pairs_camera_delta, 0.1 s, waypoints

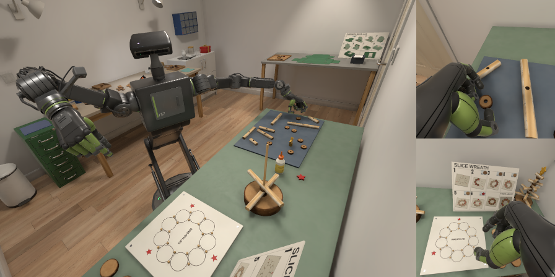R -274 28 537, 46 62 63, 47 44 -77, 18, tips 15 23 124, 15 70 125, 6 43 75, -10 40 66, -21 39 60. L 580 -160 1278, 6 99 10, -100 6 7, 24, tips 16 -20 106, 17 -74 108, 6 -43 74, -10 -40 66, -22 -39 60. Base. Camera 671, -9 -83 -55

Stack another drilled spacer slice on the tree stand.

R: position x=-1 y=+1 z=+0 rotation rx=+0.1 ry=+0.0 rz=-0.5 grip=-1 thumb thumb_x=+0 thumb_y=+0 thumb_z=+0 index index_x=+0 index_y=+0 index_z=+0 middle middle_x=+0 middle_y=+0 middle_z=-1 ring ring_x=+0 ring_y=+0 ring_z=+0 little little_x=+0 little_y=+0 little_z=+0 | L: position x=+9 y=+10 z=+12 rotation rx=+0.3 ry=+0.1 rz=-0.3 thumb thumb_x=+0 thumb_y=+0 thumb_z=+0 index index_x=+0 index_y=-1 index_z=+0 middle middle_x=+0 middle_y=+0 middle_z=+0 ring ring_x=+0 ring_y=+0 ring_z=-1 little little_x=+0 little_y=+0 little_z=-1 | base forward=+0 left=+0 turn_left=+0.0
